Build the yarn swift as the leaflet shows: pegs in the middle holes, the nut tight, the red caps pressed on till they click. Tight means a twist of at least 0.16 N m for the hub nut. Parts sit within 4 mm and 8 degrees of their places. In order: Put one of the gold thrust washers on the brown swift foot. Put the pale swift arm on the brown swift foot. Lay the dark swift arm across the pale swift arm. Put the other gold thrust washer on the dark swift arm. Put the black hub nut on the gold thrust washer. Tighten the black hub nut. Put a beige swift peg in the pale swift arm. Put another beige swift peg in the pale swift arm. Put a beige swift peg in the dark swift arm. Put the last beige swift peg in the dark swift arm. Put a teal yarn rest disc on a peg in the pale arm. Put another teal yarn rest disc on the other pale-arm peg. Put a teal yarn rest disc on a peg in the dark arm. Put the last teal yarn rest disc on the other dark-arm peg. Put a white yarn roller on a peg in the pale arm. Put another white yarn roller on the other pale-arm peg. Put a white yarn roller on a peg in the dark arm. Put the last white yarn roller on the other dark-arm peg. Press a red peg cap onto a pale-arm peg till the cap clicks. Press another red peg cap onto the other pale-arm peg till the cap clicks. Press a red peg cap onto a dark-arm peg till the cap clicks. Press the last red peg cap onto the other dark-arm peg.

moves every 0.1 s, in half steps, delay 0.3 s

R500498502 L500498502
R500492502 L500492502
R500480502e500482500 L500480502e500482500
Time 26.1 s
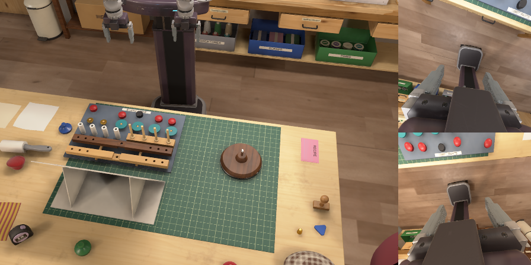C551 R411751581500600499400500507094e410645630 L483758590500600500400500508094e494642626

R500468504e500466498 L500468502e500466498
R502464504e500462496 L500466504e498464496
R502474502e500474498 L500474504e500474498
R500488502
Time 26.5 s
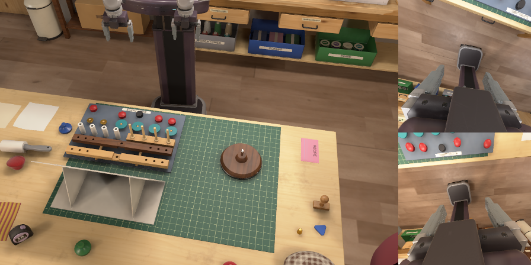C551 R411748581500600499400500507094e410644631 L483755590500600500400500508094e495640627

hold
hold
hold
hold
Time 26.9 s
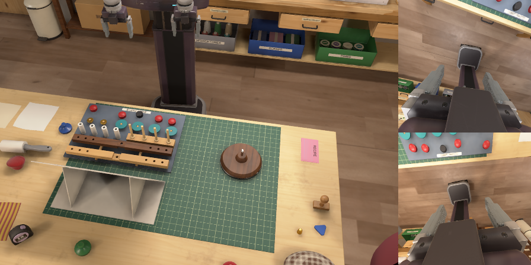C551 R411744581500600499400500507094e410638630 L483751590500600500400500508094e494635626

B503501502
B508505506
B516509511
B524514517
B531518522
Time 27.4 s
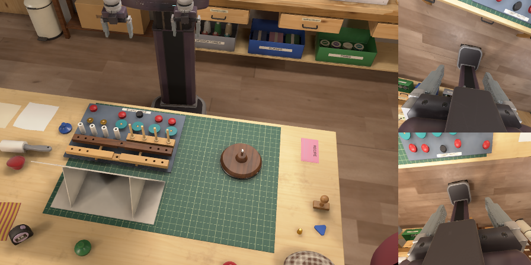C551 R411744580500600499400500507094e410638630 L483751590500600500400500508094e495635626

B538522527
B544525532
B549529535
B553532538
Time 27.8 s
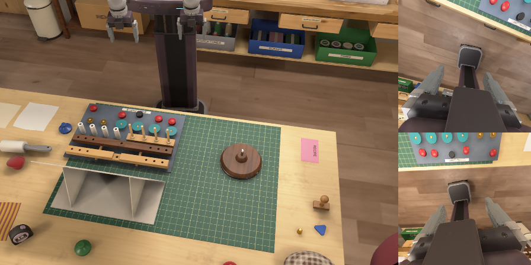C551 R422744566500600499400500502094e420638612 L494751580500600500400500502094e505635614

B556533540
B558535543
B560536544
B560536543
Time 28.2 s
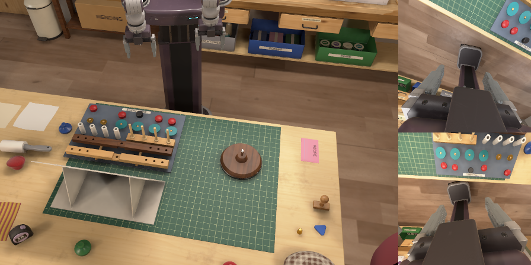C551 R442744544500600499400500492094e434638592 L512751564500600500400500493094e518635601

B560536543
B558535542
B556533540
B552531537
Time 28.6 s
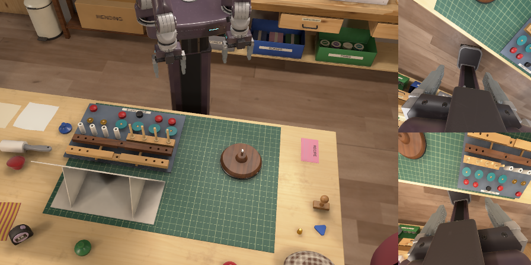C551 R473744516500600500402500479094e459638564 L540751546500600500402500480094e541635583

L500498504 B547528534
B542525531
B536521526
B529517521
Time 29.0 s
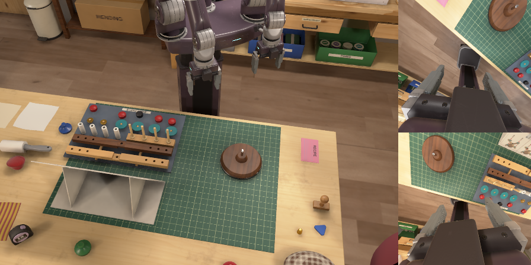C551 R506744494500600500405500468094e485638540 L569751532500600500405500468094e565635570

B521512516
B514508510
B507504505
hold
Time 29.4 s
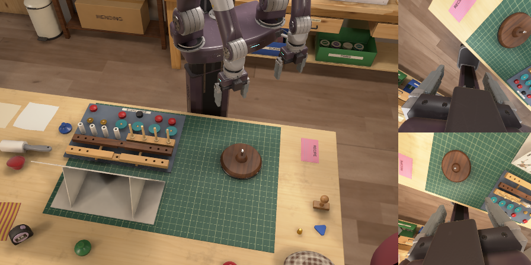C551 R529744482500600500408500460094e504638526 L589751525500600500408500460094e581635562

hold
hold
hold
hold
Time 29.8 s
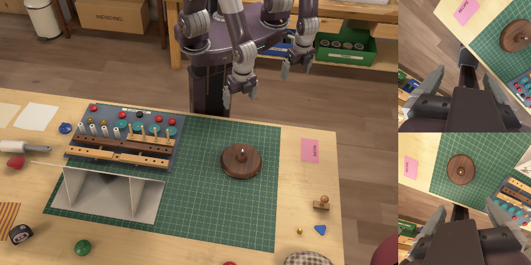C551 R534744480500600500409500458094e509638523 L593751524500600500409500459094e585635561

hold
hold
hold
R490500502 L506498506
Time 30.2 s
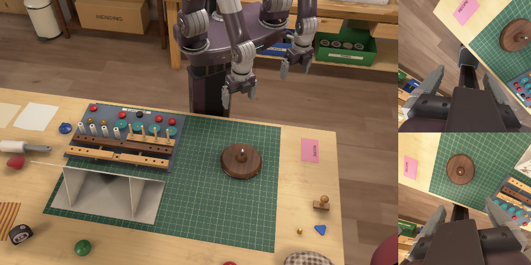C551 R534744480500600500409500458094e509638523 L593751524500600500409500459094e585635560

R480504495500502500495 L520498509
R466510489500504500500 L540500513
R450514483500506500495 L556500519
R431520476500506502500 L575498532
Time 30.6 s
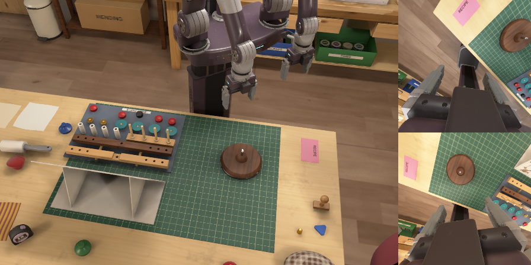C551 R533744480500600499409500458094e509638523 L593751524500600500409500459094e585635560

R413524472500508502492 L589498546
R397528467500510500500 L594498561
R387532463500512500493 L594498569
R381534465500512502500 L586498574
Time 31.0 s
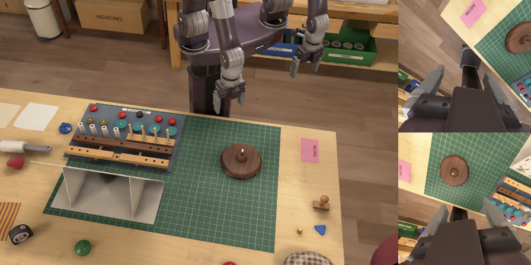C551 R523748476501600500408500462084e505639519 L605751528499600499409499459094e591635562

R379536467498512504494 L576500576
R377538475498512504500 L562500568
R374540483498514502494 L547498557
R374540493498514502500 L531498541
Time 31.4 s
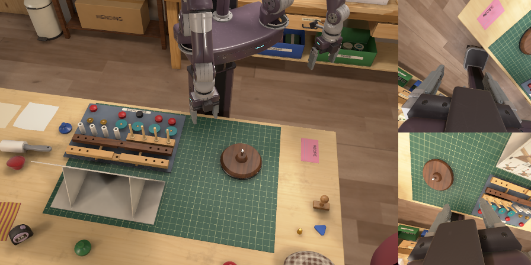C551 R499755468501600501405502470069e495644510 L625751541499600499409498459094e600635569

R374540503498514504495 L517498526
R376540513500514504500 L508500514
R377542521500514502496
R381542531498514502500
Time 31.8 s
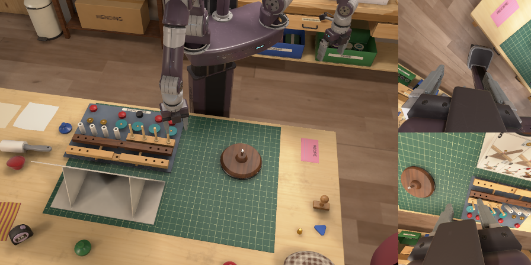C551 R473764463502600501402502479057e481650503 L636751553499600499409499459094e605635574

R383542543498514504500
R389540555500514504500 L500498504
R392540563500514504496
R396538573500514502500
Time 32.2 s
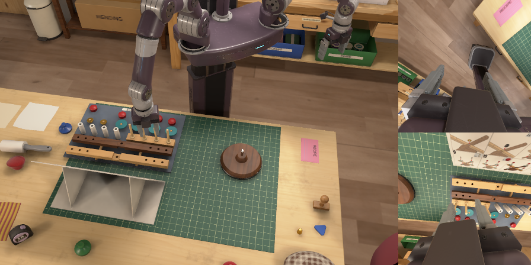C551 R446773467502600500401502489048e465658501 L637751554500600500409500459094e605635574

R402538579500514502500
R410536586500512504500
R414536592500512504500
R417536596500512502500
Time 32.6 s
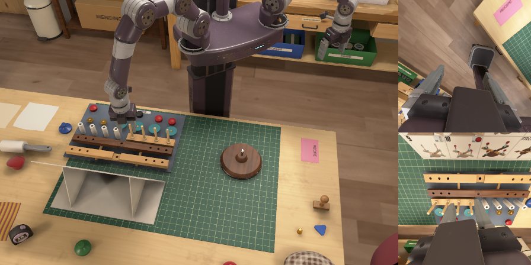C551 R423782480501600500400501500044e449666507 L637751554500600500409500459094e605635574

R421536598502512502500
R428536590502510502500
R438538580500510502500
R450540565500508502500
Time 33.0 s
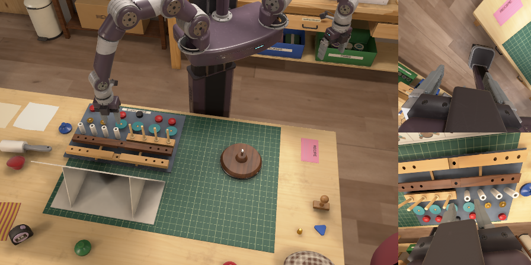C551 R404791499501600499400501509044e435674518 L637751554500600500409500459094e605635574

R461538549502506504500
R477536529
R492532514502502502500
R498524504
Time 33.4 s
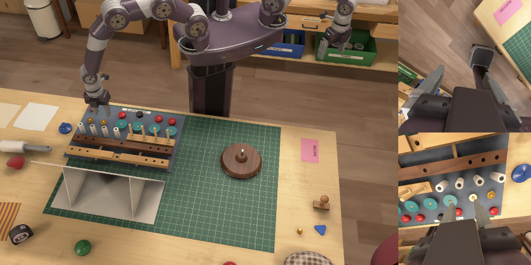C551 R390799517501600499401502516044e425683528 L637750555500600500409500459094e605635574

R500514502
R500504500
R502500500
hold
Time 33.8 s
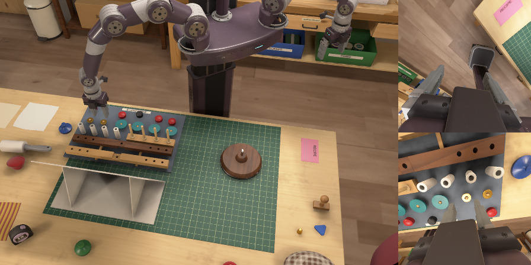C551 R387807521501600500402501518044e422691530 L637751555500600500409500459094e605635574

hold
hold
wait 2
R504496502 L504500500
hold
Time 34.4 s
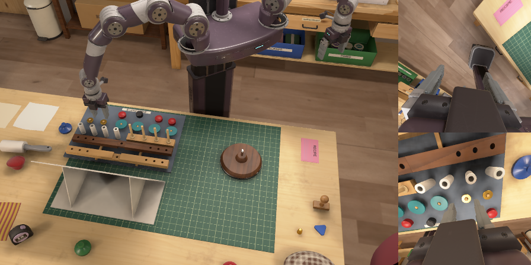C551 R387807521500600500402500518044e422691530 L637751555500600500409500459094e605635574

L504500502
R502498500
hold
R502500500 L502500500
R502506502
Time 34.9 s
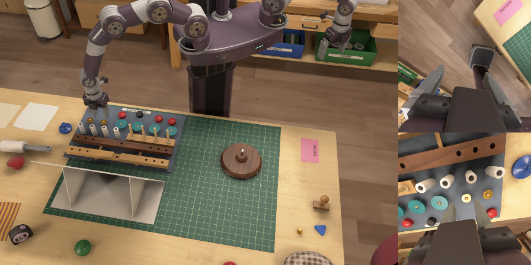C551 R387807521500600500402500518044e422691530 L637751555500600500409500459094e605635574

R500516504
R498530506
R498542508
R498544508
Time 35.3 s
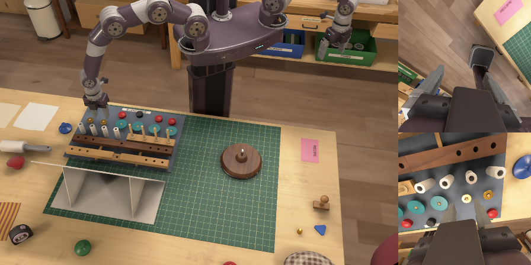C551 R387808521500600500402500518044e422692530 L637751555500600500409500459094e605635574

R500536504
R502524500
R502514500498500502493
R502506500
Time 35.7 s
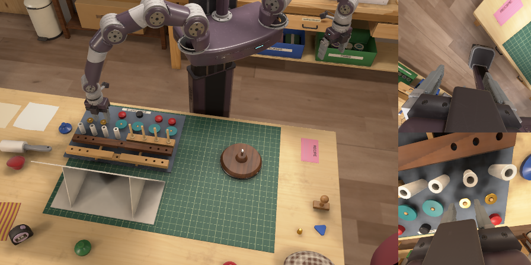C551 R386817522501600500402501518044e421700531 L637751555500600500409500459094e605635574

R502500500500500500500
hold
hold
R502498502500500500493
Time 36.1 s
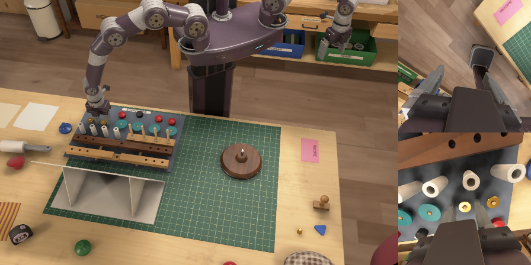C551 R386821522500600500402500518044e420703531 L637751555500600500409500459094e605635574

hold
R502498500500500500493
hold
hold
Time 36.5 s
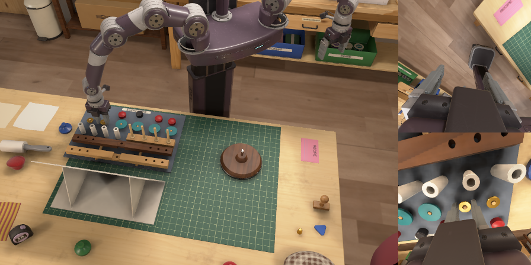C551 R386820522500600500402500518031e420703531 L637751555500600500409500459094e605635574

hold
R502490502500500500493
R502478500
R502460500
R506444496
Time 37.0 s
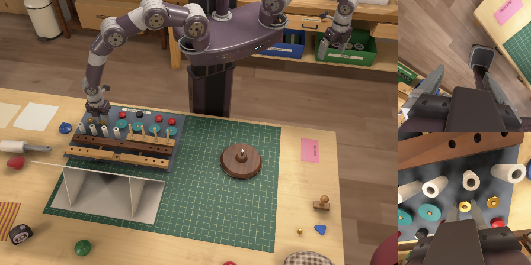C551 R386820522500600500402500518029e420703531 L637751555500600500409500459094e605635574

R514426488
R527416477500500500500
R549418457
R570430438
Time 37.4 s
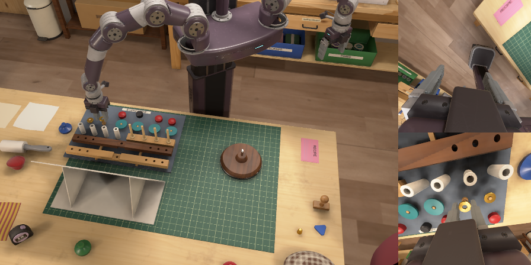C551 R386813522500600500402500518029e421696531 L637751555500600500409500459094e605635574

R584452426
R592472418
R596484417
R600490419
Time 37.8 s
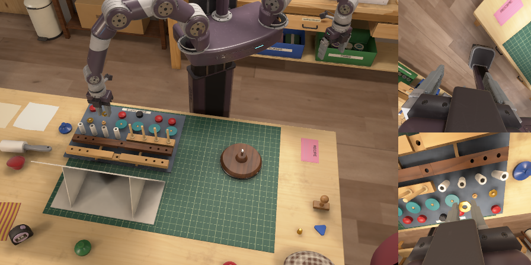C551 R396796513499600500402499518029e429679525 L637751555500600500409500459094e605635574

R604492423
R606492427
R610492433
R614492437
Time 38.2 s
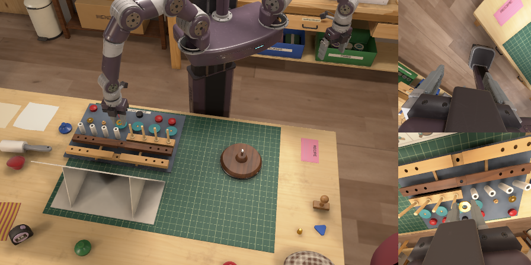C551 R416792495499600500402499518029e441672513 L637751554500600500409500459094e605635574

R618490443500500498500
R619492449
R621492455
R623492461
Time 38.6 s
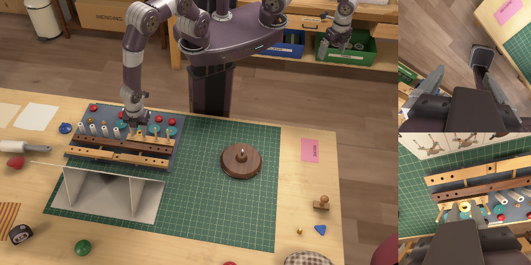C551 R439791480499600500402499518029e456669501 L637751554500600500409500459094e605635574

R625492469
R627490473
R629490479
R628492485500500498500
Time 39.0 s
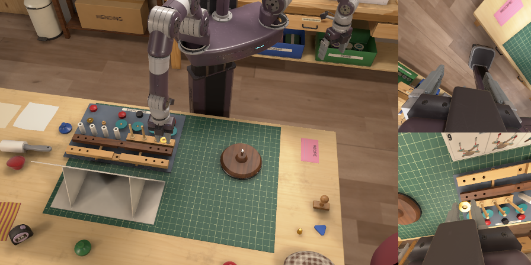C551 R465789470499600500402499518029e473667493 L637751554500600500409500459094e605635574

R628492491
R628492497
R630494503
R626496505500500498500
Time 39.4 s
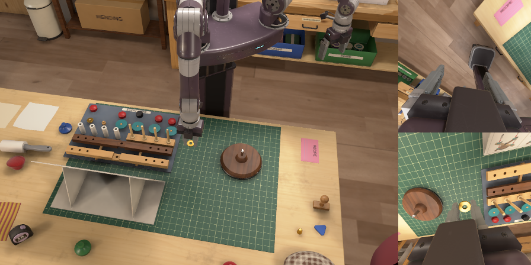C551 R492788465499600500402499518029e493666491 L637751554500600500409500459094e605635574

R618498507
R606504509
R586512506
R566520504
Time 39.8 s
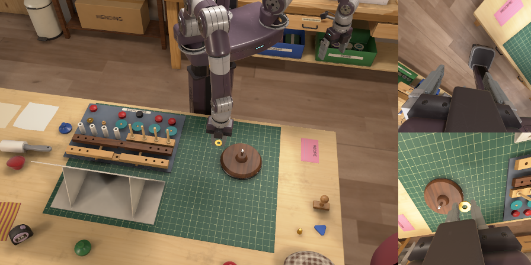C551 R520787465499600500402499518029e511666493 L637751554500600500409500459094e605635574

R538526503
R518528502
R506524502
R500514502
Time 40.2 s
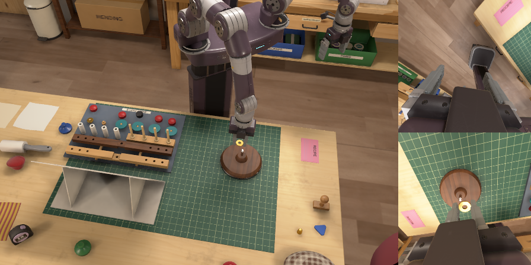C551 R539789466499600501402499518029e524671495 L638751555500600500409500459094e605635574

R498506502498500500500
hold
hold
hold
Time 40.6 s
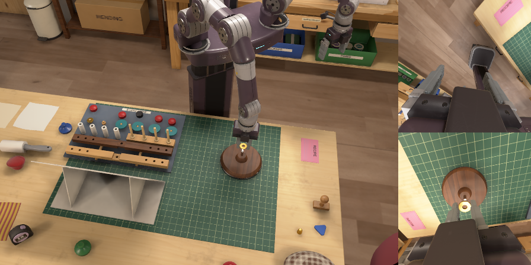C551 R542794466500600501402500518029e526675493 L638751554500600500409500459094e605635574

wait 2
R494500500
hold
R496498502
hold
